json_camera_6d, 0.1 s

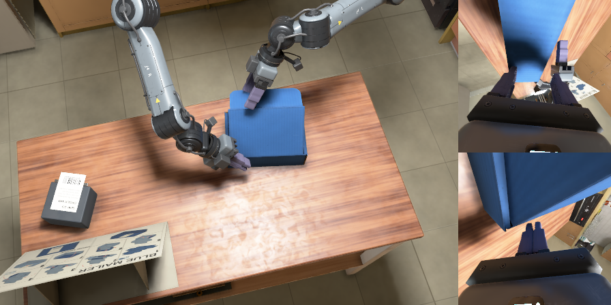R 45 34 1347, 72 36 59, 67 -56 -49, 5. L 57 -159 1296, -38 70 60, 4 66 -75, 70. Base. Camera 1343, -2 -39 -92
{"right": {"position": [0.045, 0.034, 1.347], "rotation": [-0.148, -0.747, 0.648, 0.675, -0.555, -0.486], "gripper": 0.005}, "left": {"position": [0.057, -0.159, 1.296], "rotation": [0.923, 0.264, 0.280, 0.036, 0.665, -0.746], "gripper": 0.070}, "base": [0.000, 0.000, 0.000]}

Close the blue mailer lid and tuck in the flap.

{"right": {"position": [0.061, 0.034, 1.356], "rotation": [-0.145, -0.747, 0.649, 0.680, -0.552, -0.483], "gripper": 0.008}, "left": {"position": [0.057, -0.154, 1.308], "rotation": [0.923, 0.258, 0.285, 0.036, 0.680, -0.733], "gripper": 0.070}, "base": [0.000, 0.000, 0.000]}
